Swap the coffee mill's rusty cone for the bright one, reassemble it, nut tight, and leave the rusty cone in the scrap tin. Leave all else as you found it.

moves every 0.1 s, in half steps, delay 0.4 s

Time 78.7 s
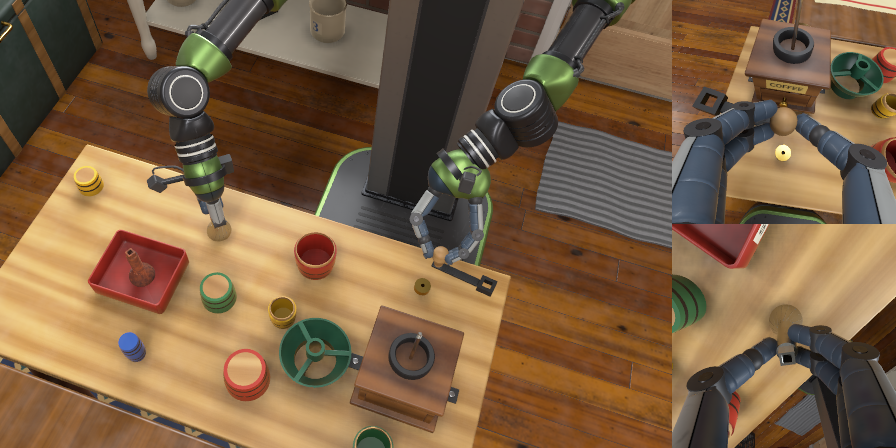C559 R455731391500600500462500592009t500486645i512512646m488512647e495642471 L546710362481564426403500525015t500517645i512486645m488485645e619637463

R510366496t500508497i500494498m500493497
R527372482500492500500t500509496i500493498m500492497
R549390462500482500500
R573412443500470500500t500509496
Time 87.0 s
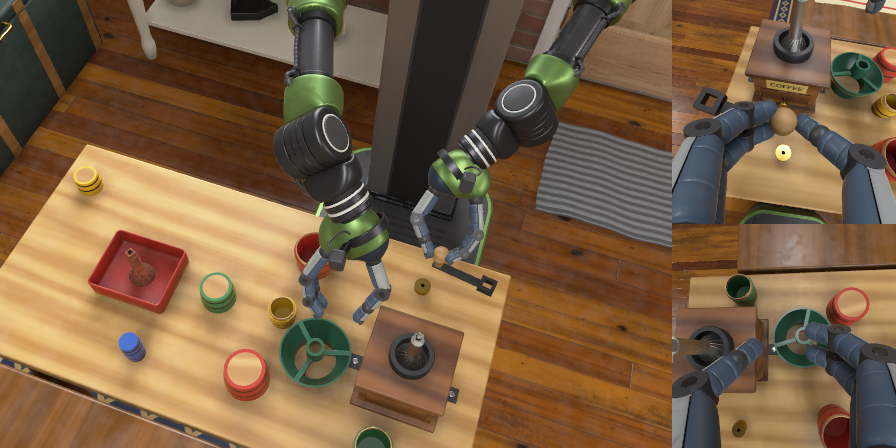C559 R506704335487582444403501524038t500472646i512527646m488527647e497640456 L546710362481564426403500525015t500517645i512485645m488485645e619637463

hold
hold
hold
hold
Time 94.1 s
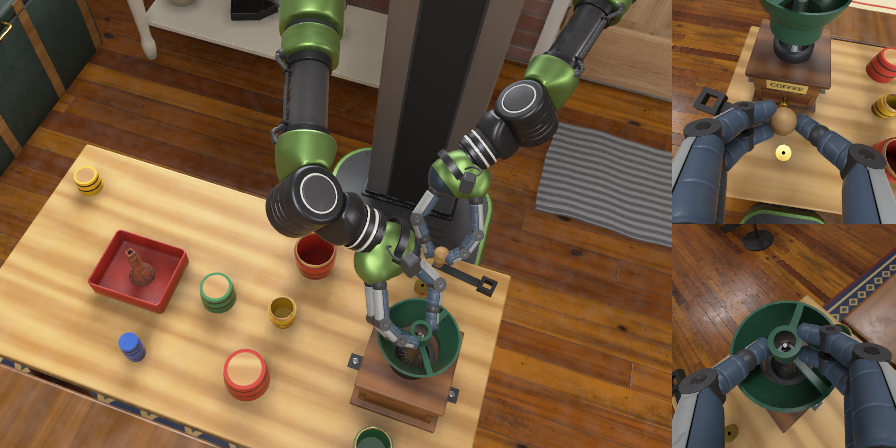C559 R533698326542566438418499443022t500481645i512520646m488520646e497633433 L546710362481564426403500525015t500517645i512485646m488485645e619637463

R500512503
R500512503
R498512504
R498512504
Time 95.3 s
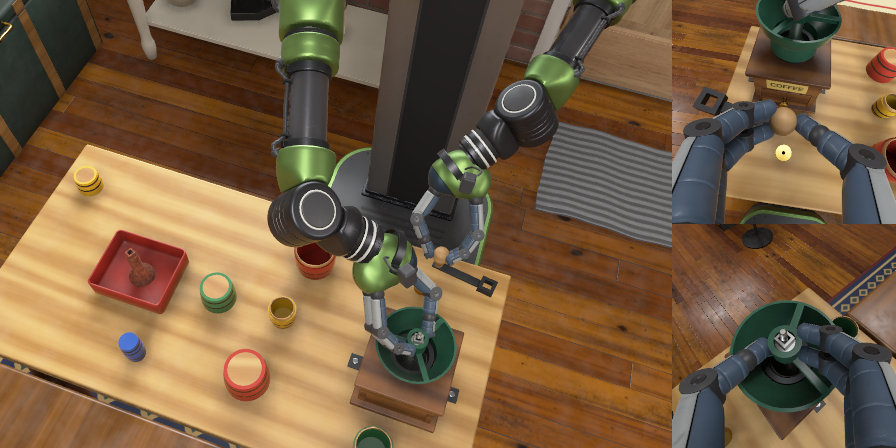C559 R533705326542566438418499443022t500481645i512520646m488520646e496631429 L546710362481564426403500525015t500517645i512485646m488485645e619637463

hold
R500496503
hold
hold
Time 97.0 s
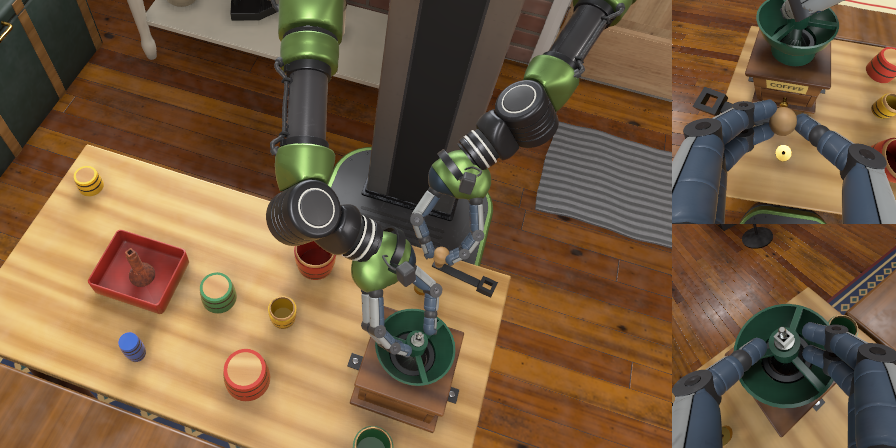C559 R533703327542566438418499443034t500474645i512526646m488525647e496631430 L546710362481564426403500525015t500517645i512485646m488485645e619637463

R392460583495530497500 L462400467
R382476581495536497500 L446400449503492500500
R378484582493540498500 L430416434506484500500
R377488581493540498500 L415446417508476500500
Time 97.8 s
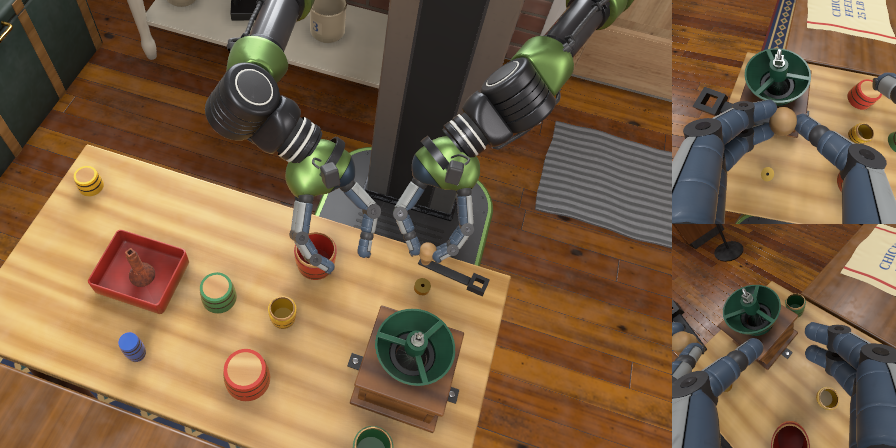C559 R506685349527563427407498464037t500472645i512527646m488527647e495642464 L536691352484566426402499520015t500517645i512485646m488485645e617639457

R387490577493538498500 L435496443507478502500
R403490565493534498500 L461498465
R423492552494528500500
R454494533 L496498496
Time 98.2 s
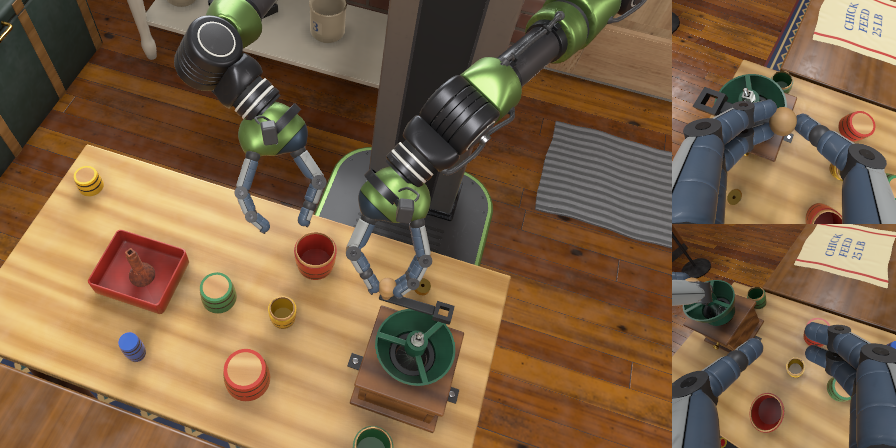C559 R485684361511560421401499486037t500472645i512527646m488527647e499642478 L521689337497570428400499503015t500517645i512485646m488485645e603642439

R478496517
L501498501
hold
hold
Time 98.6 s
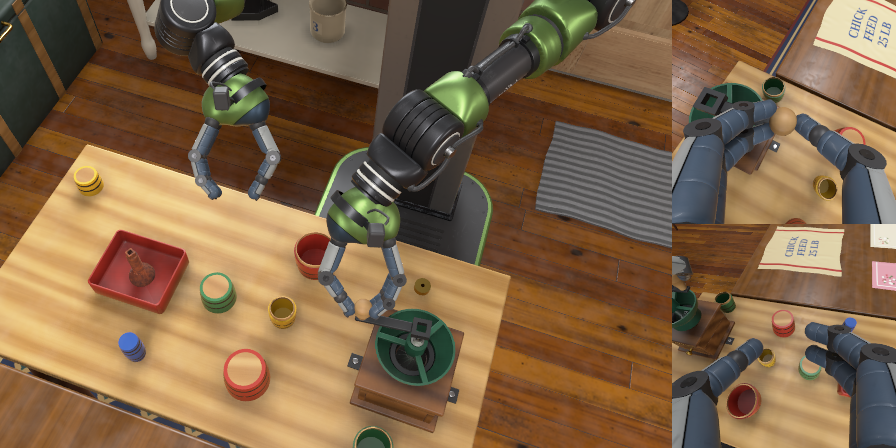C559 R469682371497558418400500503037t500472645i512527646m488527647e506641485 L514689331502571430400499495015t500517645i512485646m488485645e593641430

hold
hold
hold
L504498502
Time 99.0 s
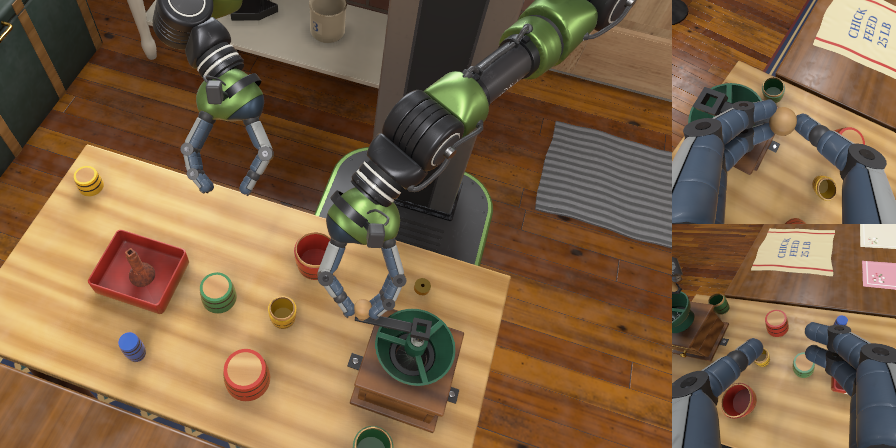C559 R467682372495557418400500506037t500472645i512527646m488527647e507641486 L514689330502572430400499495015t500517645i512485646m488485645e593641430

R501500501 L504498502
hold
L503498503
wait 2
L503510503500500503500
L503522503498502504500
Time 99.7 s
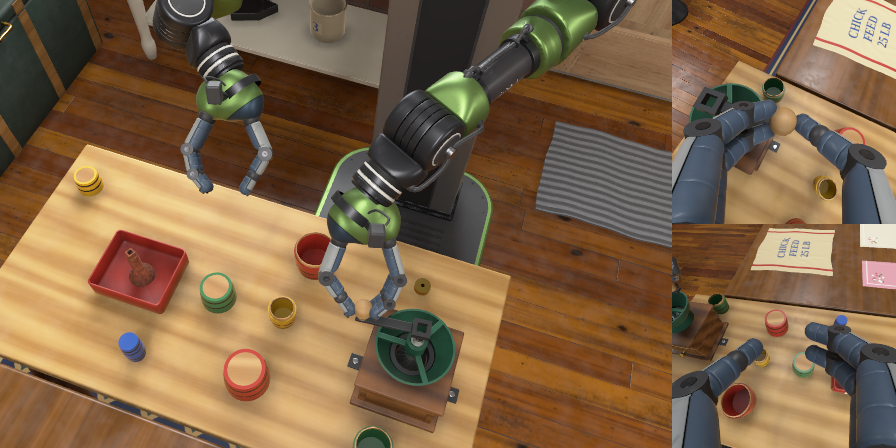C559 R467682372495557418400500506037t500472645i512527646m488527647e507641486 L514689330502571430400499496015t500517645i512485646m488485645e593641430

L503528503
L501526501
L501522501
L501518501
L501516501
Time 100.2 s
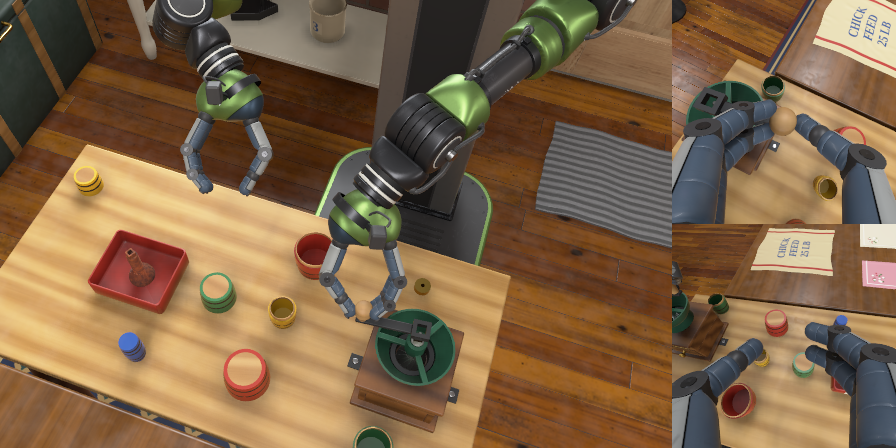C559 R467682372495557418400500506037t500472645i512527646m488527647e507641485 L515691331501571430400497496015t500517645i512485646m488485645e593641430

L500514503
hold
hold
L501500501
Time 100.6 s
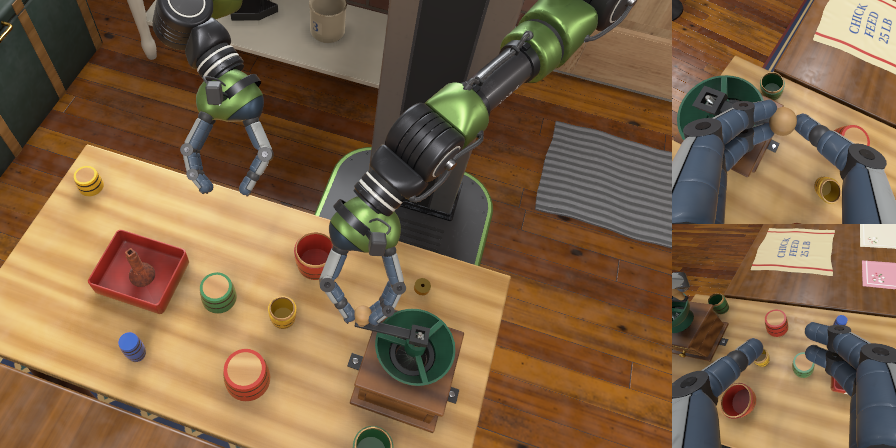C559 R467682372495557418400500506037t500472645i512527646m488527647e507641485 L515695331500571430400497496015t500517645i512485646m488485646e593641430

hold
hold
Lt500488495i500509497m500509497
Lt500496498i500503499m500503499
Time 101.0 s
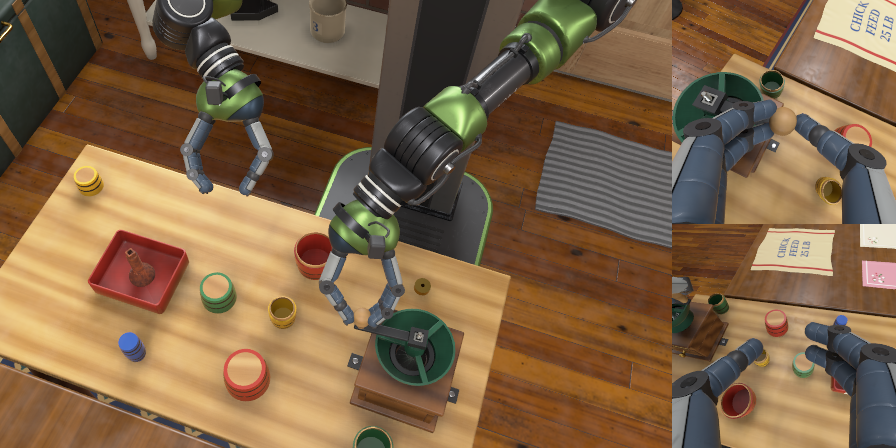C559 R467682372495557418400500506037t500472645i512527646m488527647e507641485 L514697331500571430400497496015t500517645i512485646m488485646e593641430

Lt500501500i500499500m500499500
L501496504t500502500i500498500m500498500
L502480517t500503500i500497500m500497500
L502462533t500504500i500496500m500496500
L510450547504498502500t500506500i500493500m500494500
L519450558508496503500
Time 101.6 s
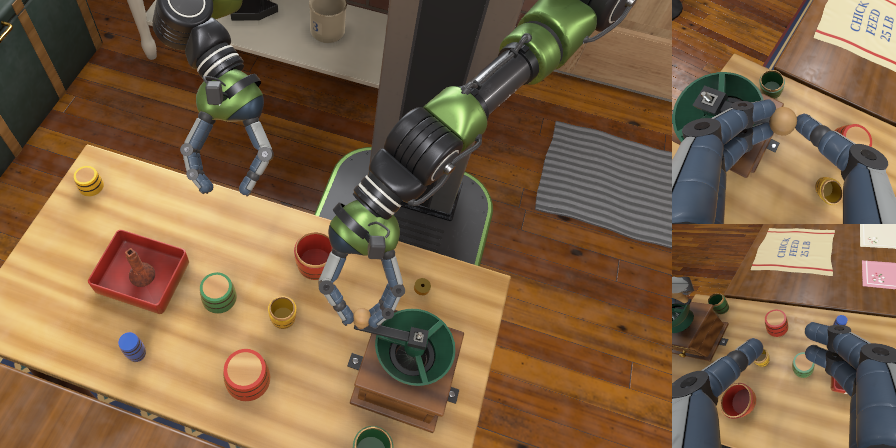C559 R467682372495557418400500506037t500472645i512527646m488527647e507641485 L514697331500571430400497496018t500519645i512484646m488483646e593641430

L540468563520490504500m500496501
L562490566529482506500i500498501
L577506568539478508500t500501501
L583516568543476509500
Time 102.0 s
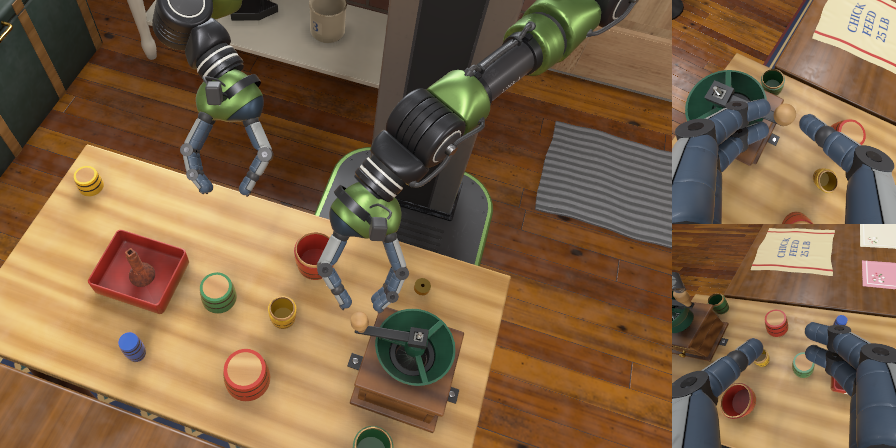C559 R467682372495557418400500506037t500472645i512527646m488527647e507641485 L515691336500572430400496496028t500524645i512478646m488478646e595642433

L581522567545476511500
L576532564543476509500
L570550558545476508500
L564570550545476508500
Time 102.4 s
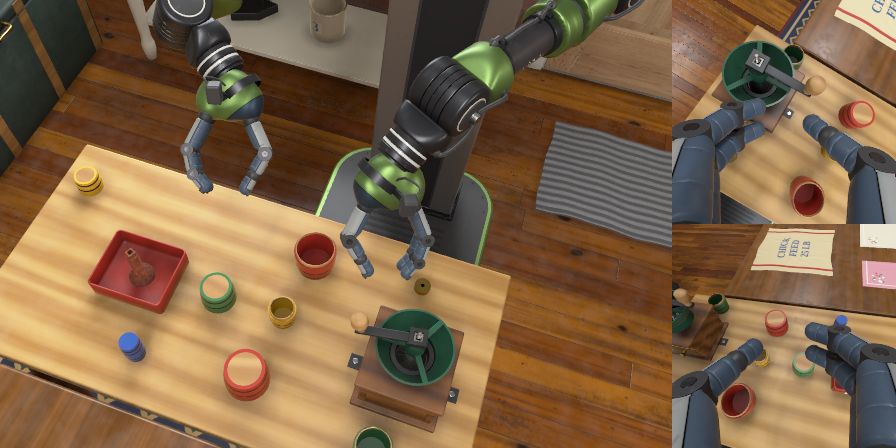C559 R467682372495557418400500506037t500472645i512527646m488527647e507641485 L523689345503580441401494488033t500526645i512475647m488475647e602642439

L552598540542478508500
L541620531539478508500
L529634520536480508500
L520636514534482508500
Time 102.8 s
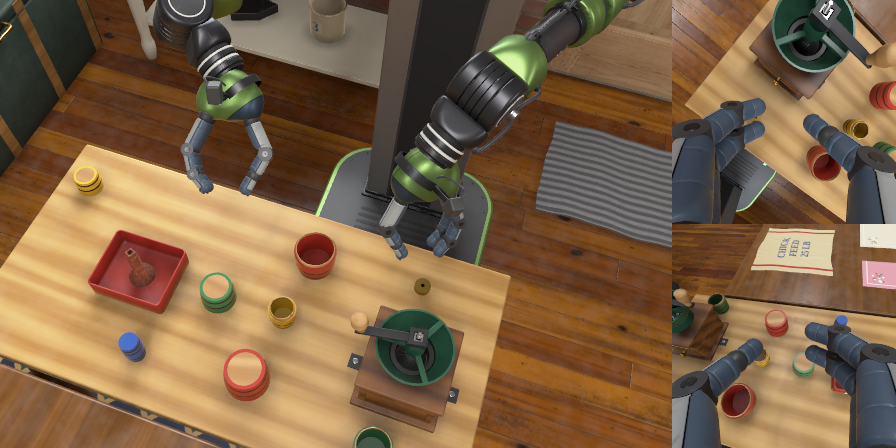C559 R467682372495557418400500506037t500472645i512527646m488527647e507641485 L536696357504594466404494472034t500526646i512475647m488475647e608642445

L514618509528484507500
L509594508521488505500
L507558505513492502500
hold
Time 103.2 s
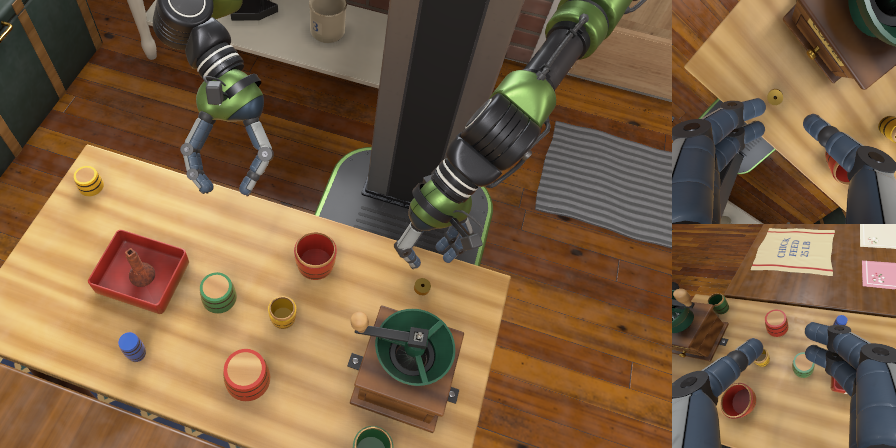C559 R467682372495557418400500506037t500472645i512527646m488527647e507641485 L543715362502599488409497459034t500526646i512475647m488475647e607642446

hold
hold
hold
hold
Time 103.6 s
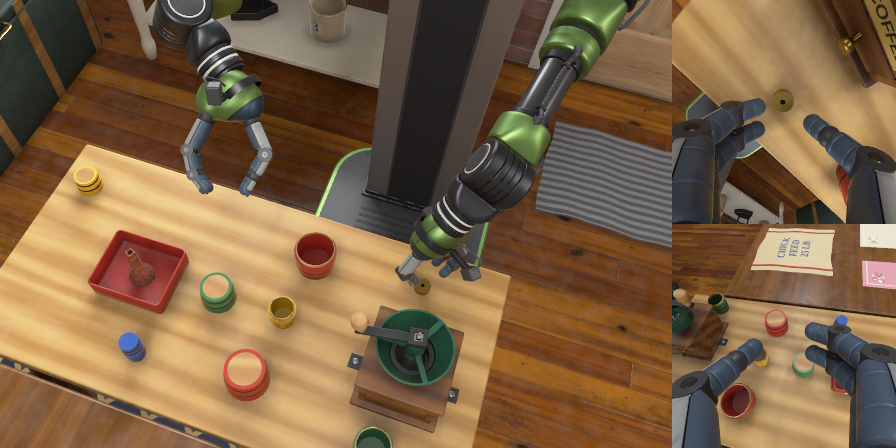C559 R467682372495557418400500506037t500472645i512527646m488527647e507641485 L544730363500600500412500453034t500526646i512475647m488475647e603642440

hold
hold
L499500501
hold
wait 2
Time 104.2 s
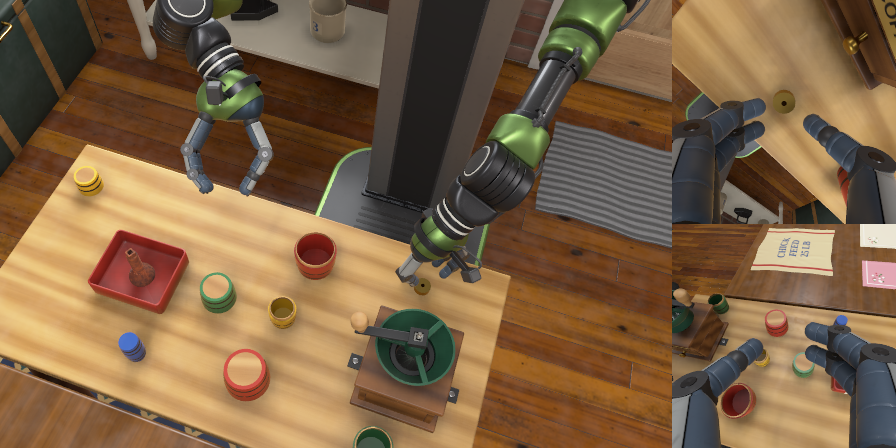C559 R467682372495557418400500506037t500472645i512527646m488527647e507641485 L544731363500600500412500453034t500526646i512475647m488475647e602642439

L501516501
L501536501
L501550501
L501554501
L501552501
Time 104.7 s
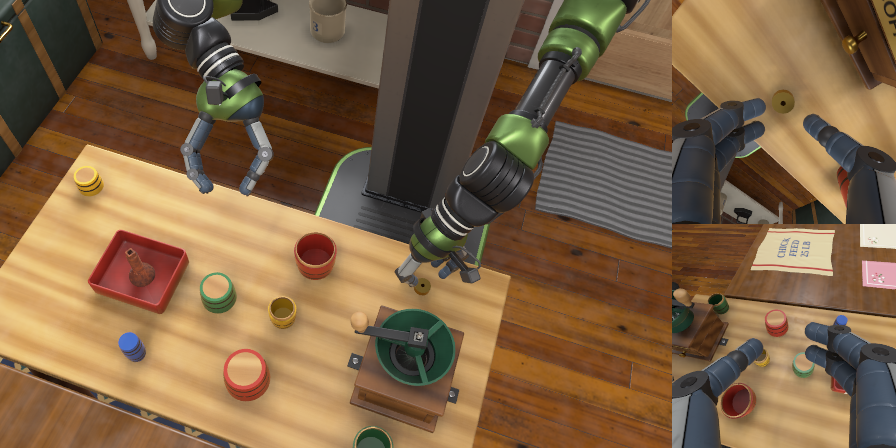C559 R467682372495557418400500506037t500472645i512527646m488527647e507641485 L544731363500600500412500453034t500526646i512475647m488475647e602642439

L501546501t500495500i500505500m500505500
L503532503t500494500i500506500
L501516501500502500500t500494500i500506500m500506500
Lt500494500i500506500m500506500
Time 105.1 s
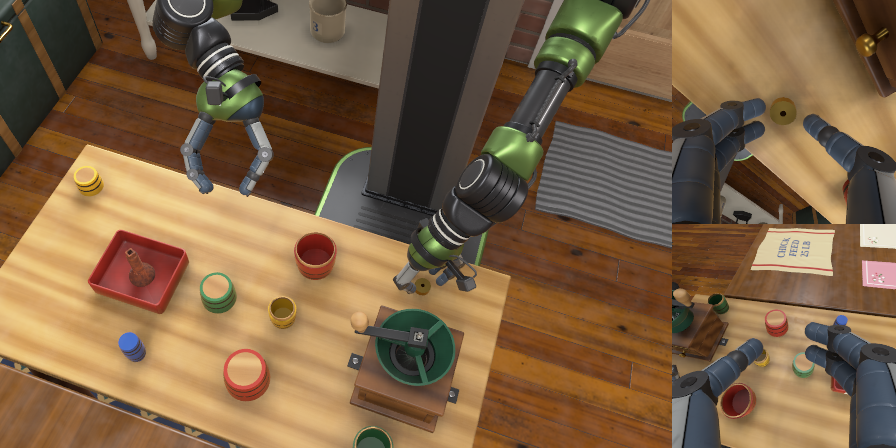C559 R467682372495557418400500506037t500472645i512527646m488527647e507641485 L544739363500600500412500453034t500526646i512475647m488475647e600642436

L501500501500500500500t500494500i500506500m500506500
Lt500499500i500506500m500501500
Lt500500499i500503499m500500499
Lt500493497i500503498m500506498
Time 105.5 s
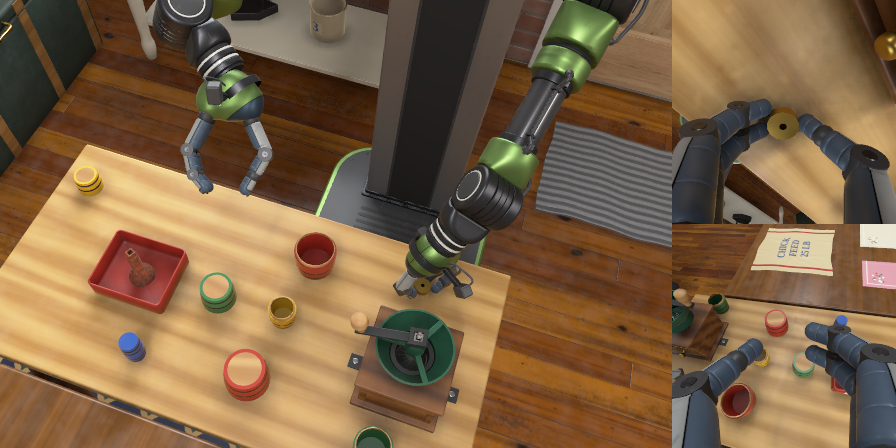C559 R467682372495557418400500506037t500472645i512527646m488527647e507641485 L544744363500600500412500453023t500521646i512481647m488480647e599642433

Lt500489496i500505497m500509497
hold
Li500506498
L500484503
L500460503
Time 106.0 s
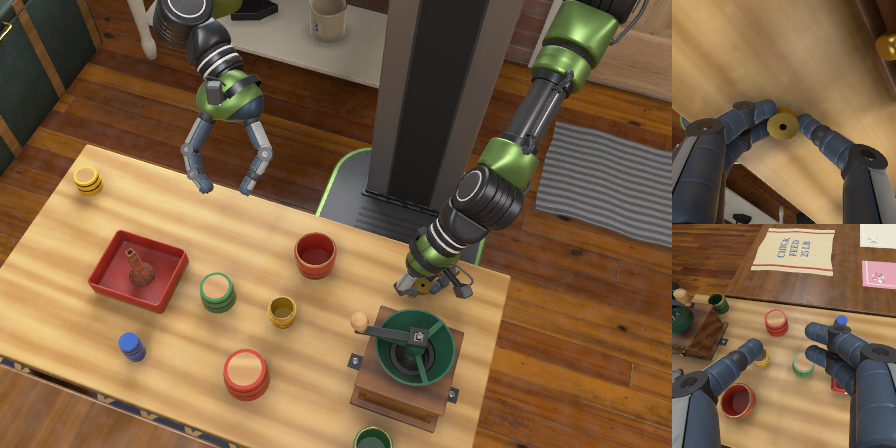C559 R467682372495557418400500506037t500472645i512527646m488527647e507641485 L544744363500600500412500453019t500519646i512485647m488482647e598642433

L500426503500502500500
L500392500
L501370501500504500500
L501358501t500490497i500507498m500509497
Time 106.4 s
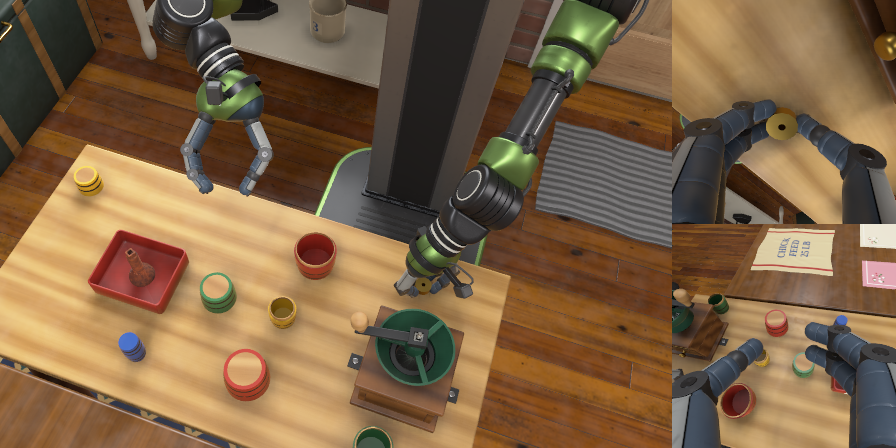C559 R467682372495557418400500506037t500472645i512527646m488527647e507641485 L544743363500600500412500453018t500518645i512485646m488482647e599642434

L501354501500504500500t500489497i500508498m500510497
L503352503500504500500t500488496i500509497m500511497
L499354493500504500500
L497358479
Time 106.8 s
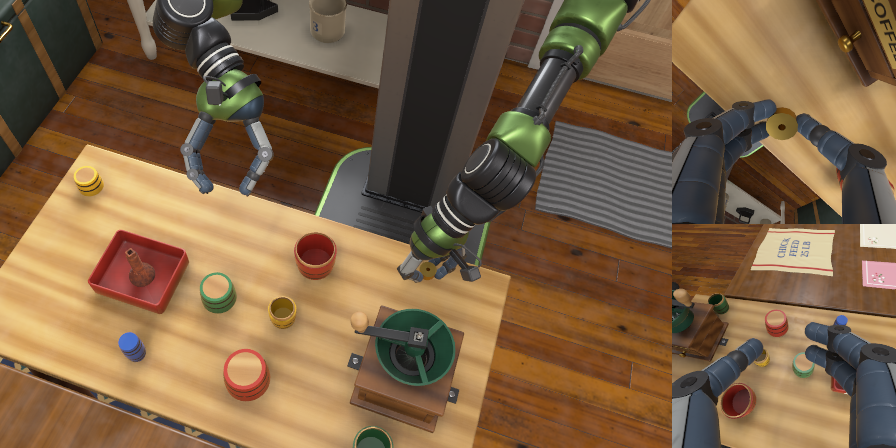C559 R467682372495557418400500506037t500472645i512527646m488527647e507641485 L544726363500600500411500455018t500518645i512485646m488482647e602642440

L487378450501498501500m500511496
L478410415503486500500
L469448388501478499500
L465478371501474499500
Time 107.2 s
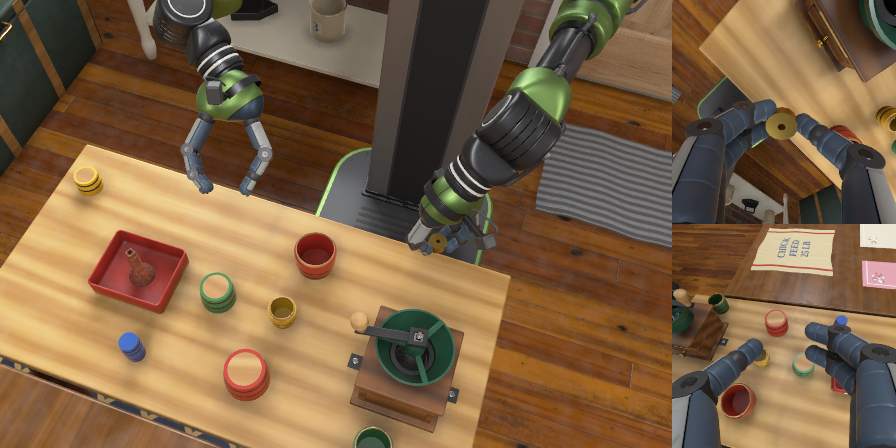C559 R467682372495557418400500506037t500472645i512527646m488527647e507641485 L544706363500600499410500456017t500518645i512485647m488482647e605642444

L464494366500474500500
L466502369499474501500
L471508392497478500500
L480518424497484500500
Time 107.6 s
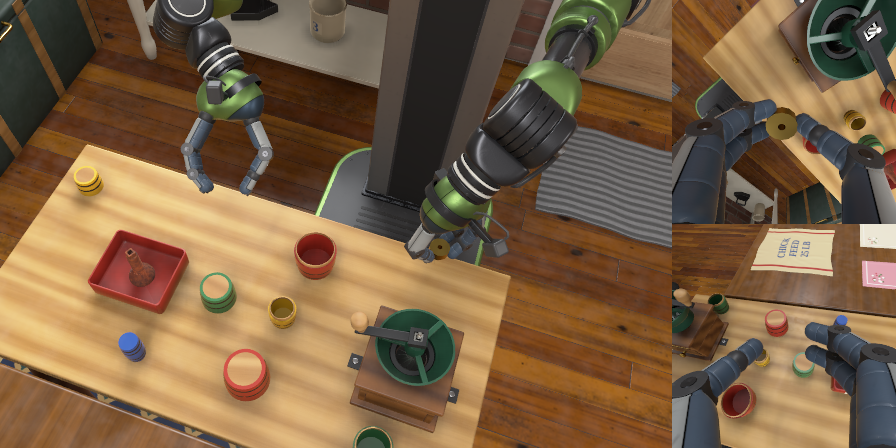C559 R467682372495557418400500506037t500472645i512527646m488527647e507641485 L541689352500600500412500452017t500518645i512485647m488482647e600642435

L490522458
L497516481
hold
Lt500492497i500506498m500508497
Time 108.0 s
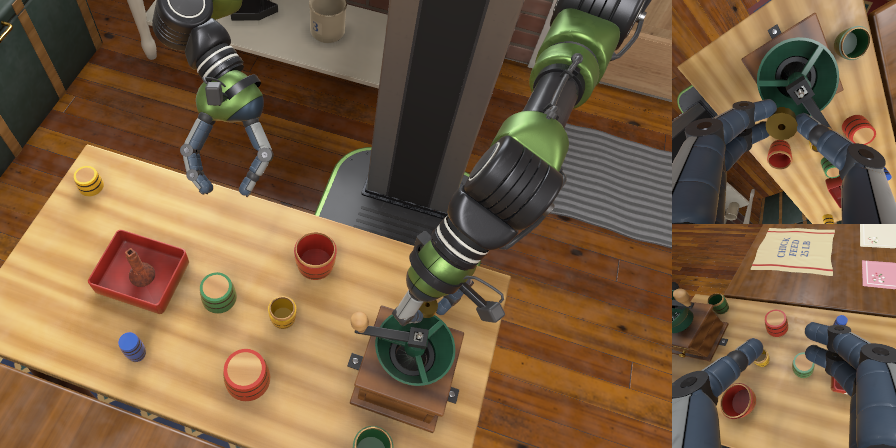C559 R467682372495557418400500506037t500472645i512527646m488527647e507641486 L535690329500600501421500439017t500518645i512485647m488482647e590639417

hold
hold
L501502501
L500506500
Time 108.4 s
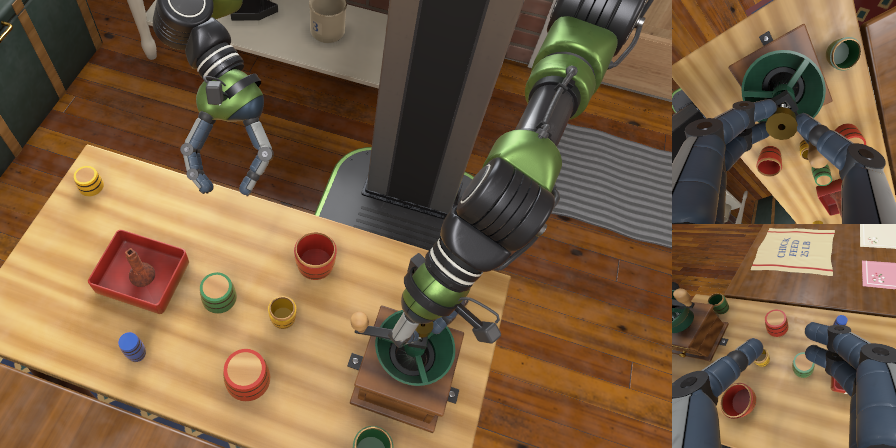C559 R467682372495557418400500506037t500472645i512527646m488527647e507641486 L534693325500600500423500437017t500518645i512485647m488482647e588637413

L500510500
L500512500
L500512500
L500512500
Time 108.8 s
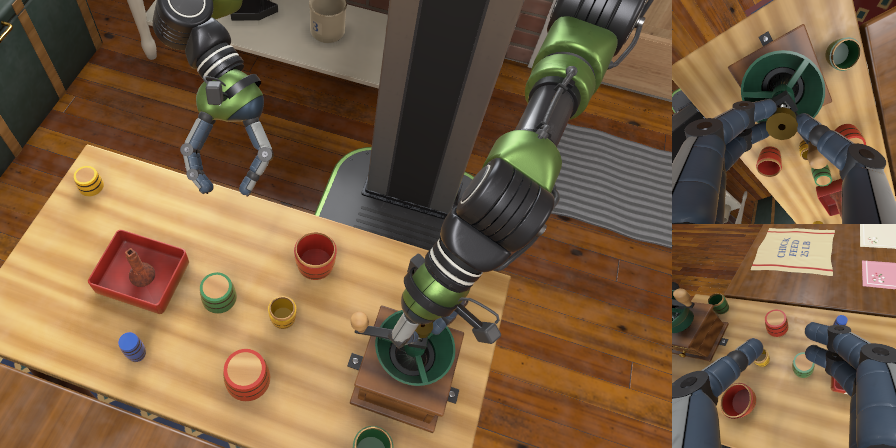C559 R467682372495557418400500506037t500472645i512527646m488527647e507641486 L534693325500600500423500437018t500518645i512485647m488482647e588637413

L501514501
L501512501
Li500507498
Lt500492498
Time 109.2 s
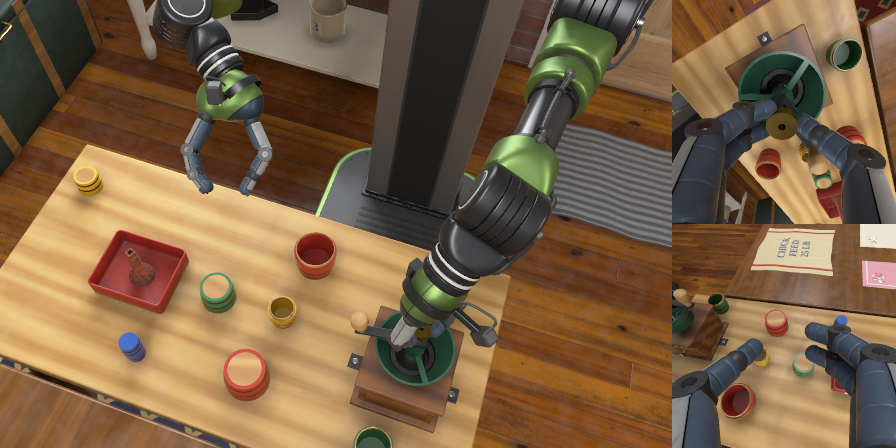C559 R467682372495557418400500506037t500472645i512527646m488527647e507641486 L534695324500600500423500437017t500518645i512485647m488482647e588637412

L500500503t500491497i500508497m500509497
Lt500490497m500510497
Lt500489496i500509497m500511497
L500500503500512500500
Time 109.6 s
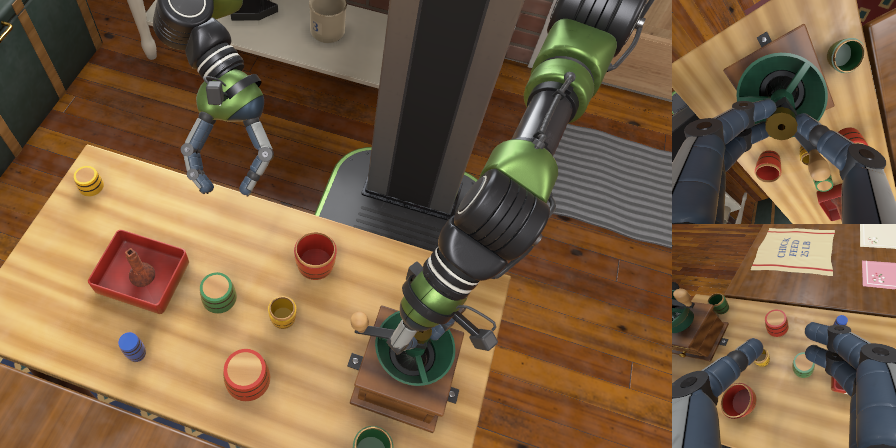C559 R467682372495557418400500506037t500472645i512527646m488527647e507641486 L534697324500600500423500437017t500518645i512484647m488482647e588637412

L500500503500552500500
L500500503500594500500
L500502503500626500500i500509497m500510497
L500500500500640500500
L500500500501646501500
L500500500501650501500
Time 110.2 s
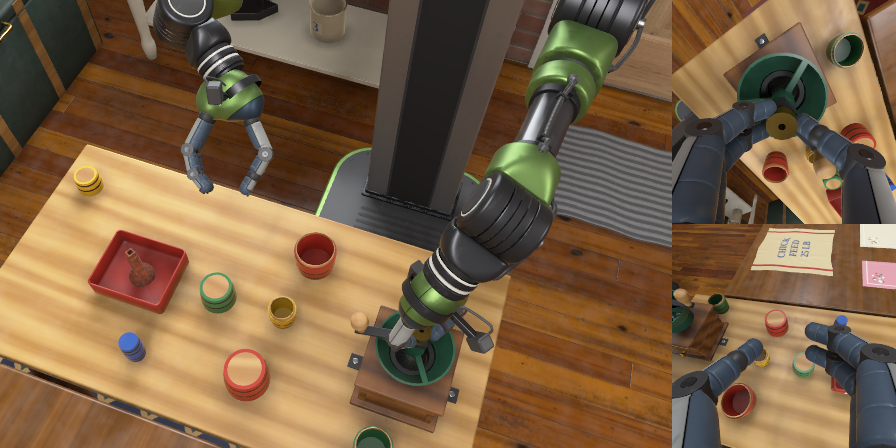C559 R467682372495557418400500506037t500472645i512527646m488527647e507641485 L534697324500600500414500448017t500518645i512485646m488483647e588637412

L500500500501650501500
L500500500501640501500t500492497i500506498m500507498
L501500501501598501500t500497499i500502499m500502499
L503498503503542500500t500501500i500499500m500499500
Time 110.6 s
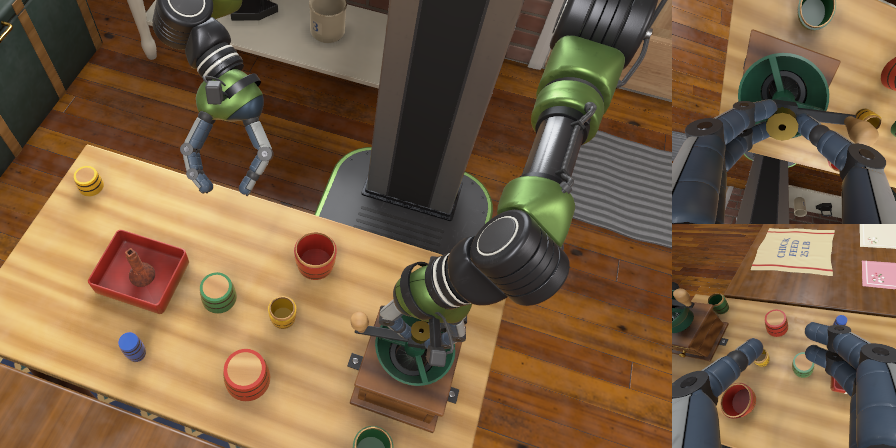C559 R467682372495557418400500506037t500472645i512527646m488527647e507641486 L534697325501600499402501522017t500518645i512485646m488483647e585633402

L503498503501470499500t500502500i500497500m500497500
L504498502500412500500t500503500i500496500m500496500
L503498503500374500500t500504500i500494500m500495500
L504498504500358503500i500495500m500497500
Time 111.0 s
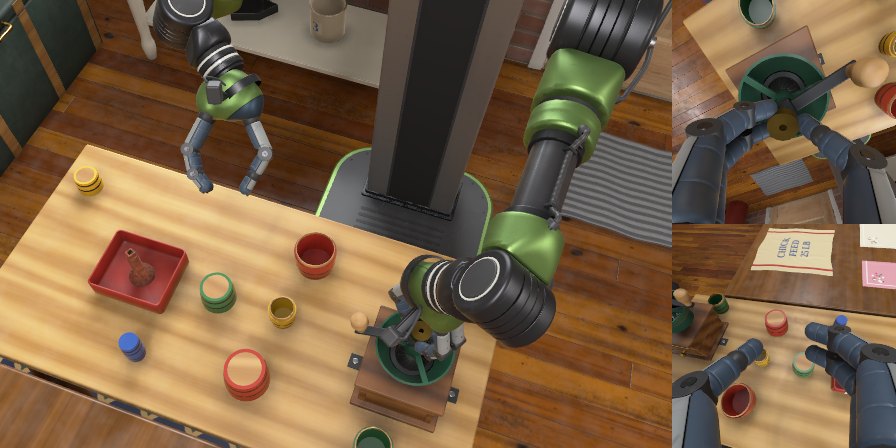C559 R467682372495557418400500506037t500472645i512527646m488527647e507641486 L534697325499600499439500579018t500519646i512485646m488482647e580625389

L501496504500352503500
L501498504500352503500t500495500i500504500m500505500
L499496501500352503500
L497498503497362503500t500494500m500505500
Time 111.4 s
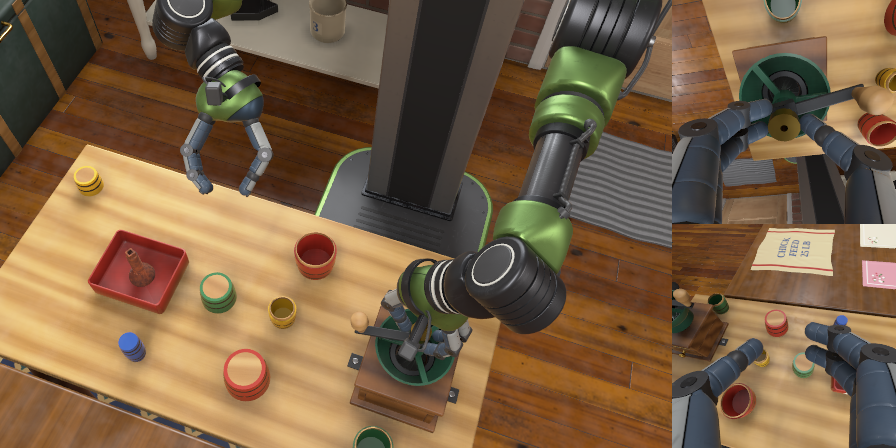C559 R467682372495557418400500506037t500472645i512527646m488527647e507641486 L534697325501600500411501545027t500523646i512480646m488478647e583629394

L497496500497402503500t500497498i500500499m500501499
L500498500496458501500t500494497i500502499m500502499
L503498500497530500500t500491496i500505498m500505498
L504500502499590499500t500495498i500504498m500504498
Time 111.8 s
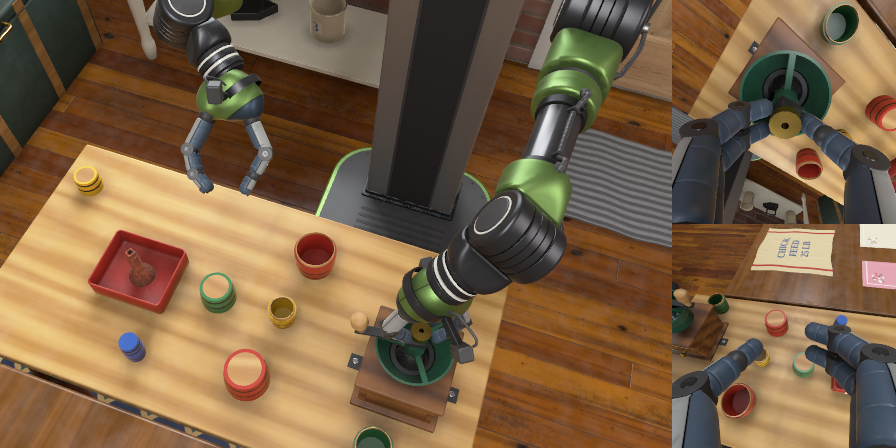C559 R467682372495557418400500506037t500472645i512527646m488527647e507641486 L534697325501600502407501465023t500522646i512482646m488481647e587635407

L503498503500626500500t500495499i500504499
L501498501499644501500t500493498i500504499m500503499
L500498500500650503500t500491497m500504499
L500498500500652503500i500505499
